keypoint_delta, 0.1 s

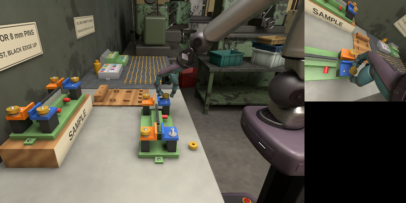R 61 308 705, 1 100 0, -90 0 43, 32, tips 15 23 124, 24 70 125, 6 70 125, -10 40 66, -22 39 60. Base. Camera 408, 0 44 90, 100 -1 0

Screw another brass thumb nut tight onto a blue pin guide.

R500499501500501510502501489t500501500i500500500m500500500r500500500l500500499 B500500500
